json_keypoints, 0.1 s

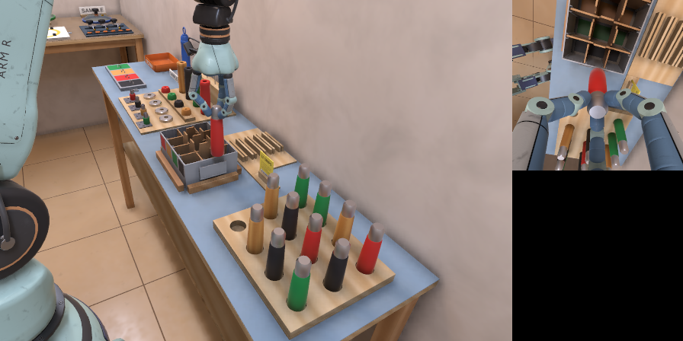R 440 49 182, -1 -1 -100, 79 -61 0, 18, tips 0 -17 146, 14 9 146, -15 8 146. Base. Camera -93 -438 518, 68 47 -57, 60 -80 5
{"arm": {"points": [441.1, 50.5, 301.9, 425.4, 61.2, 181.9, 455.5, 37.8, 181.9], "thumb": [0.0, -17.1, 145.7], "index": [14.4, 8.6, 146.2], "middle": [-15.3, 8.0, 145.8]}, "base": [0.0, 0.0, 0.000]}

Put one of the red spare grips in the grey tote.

{"arm": {"points": [469.9, 91.1, 315.9, 460.4, 98.1, 195.9, 478.9, 83.7, 195.9], "thumb": [0.0, 0.1, 137.3], "index": [-8.2, -4.5, 131.4], "middle": [6.8, -3.8, 131.8]}, "base": [0.1, 0.0, 0.000]}
